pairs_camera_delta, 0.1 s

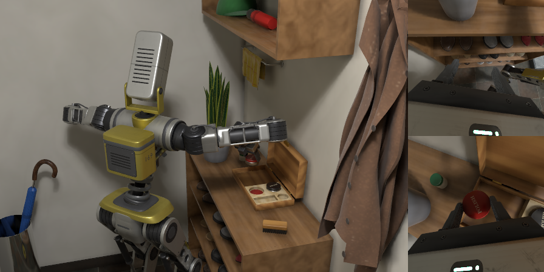R 224 96 2089, 35 58 73, 77 26 -58, 61. L -192 69 2183, 65 68 33, -1 44 -90, 75. Base. Camera 1054, -1 -91 -41

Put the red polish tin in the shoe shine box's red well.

R: position x=+2 y=+15 z=-37 rotation rx=-0.3 ry=+13.2 rz=+6.1 grip=-11 | L: position x=+0 y=+0 z=+0 rotation rx=+0.0 ry=-0.1 rz=+0.0
